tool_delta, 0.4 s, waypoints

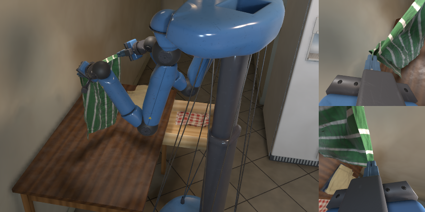R -181 743 1655, -72 47 50, -39 -88 27, 2. L -341 743 1429, -54 45 71, 70 70 10, 2. Base. Camera 2041, 1 54 84, 100 -3 0

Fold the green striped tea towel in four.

R499499501500499500499 L497500501496500487499 B500500500
